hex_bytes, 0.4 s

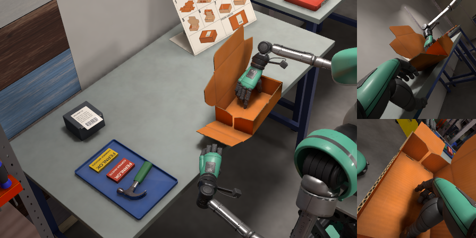R 214 1343 1447, -2 100 -1, -66 -2 -76, 84, tips 17 -18 121, 22 94 127, 4 67 125, -12 68 121, -28 75 109. L 56 1338 1116, 12 71 69, -12 70 -70, 55, tips 15 -12 124, 21 -82 125, 4 -82 125, -13 -83 122, -28 -85 110. Base. Camera 2140, -5 70 71, 100 6 0

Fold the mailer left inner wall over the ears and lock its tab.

80080080080080080021380080080080080080080080081E80080080080080080082271981380687287C6CD800800800800800800800800800800800800800800800800800800
